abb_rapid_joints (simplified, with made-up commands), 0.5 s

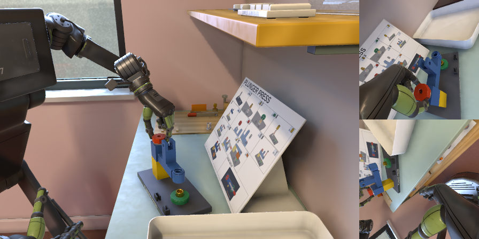R joints 16 32 -10 76 -80 93 -121, 402 -178 101, -37 91 17, 34 30 -89, 96, tips 15 -12 123, 21 106 124, 4 106 125, -13 107 122, -28 104 102. L joints 43 39 -51 119 29 -89 54, 470 144 151, -1 0 -100, -100 6 1, 20, tips 17 -23 124, 15 -72 125, 6 -44 73, -10 -40 65, -22 -39 58. Torso joints 460. Base. Camera 859 -511 504, -41 84 -37, 90 43 -3
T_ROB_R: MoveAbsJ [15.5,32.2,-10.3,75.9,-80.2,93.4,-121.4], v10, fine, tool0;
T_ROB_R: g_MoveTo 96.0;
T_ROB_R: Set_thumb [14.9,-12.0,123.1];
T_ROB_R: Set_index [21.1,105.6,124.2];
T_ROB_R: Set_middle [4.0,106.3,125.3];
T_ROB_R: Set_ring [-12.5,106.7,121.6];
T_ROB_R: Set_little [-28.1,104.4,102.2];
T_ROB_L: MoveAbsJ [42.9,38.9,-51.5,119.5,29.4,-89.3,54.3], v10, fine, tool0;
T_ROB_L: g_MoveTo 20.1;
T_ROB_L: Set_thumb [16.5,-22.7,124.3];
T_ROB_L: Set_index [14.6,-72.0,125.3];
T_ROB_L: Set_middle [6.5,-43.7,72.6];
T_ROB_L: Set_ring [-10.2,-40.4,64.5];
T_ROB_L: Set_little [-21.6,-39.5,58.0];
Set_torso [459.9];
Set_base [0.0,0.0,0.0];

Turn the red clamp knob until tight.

T_ROB_L: MoveAbsJ [43.9,45.4,-50.8,116.2,46.0,-72.5,28.6], v60, fine, tool0;
T_ROB_L: g_MoveTo 3.7;
T_ROB_L: Set_thumb [14.9,-48.1,117.0];
T_ROB_L: Set_index [19.1,-45.6,117.2];
T_ROB_L: Set_middle [6.6,-43.7,66.8];
T_ROB_L: Set_ring [-10.1,-40.4,58.8];
T_ROB_L: Set_little [-21.2,-40.3,53.5];
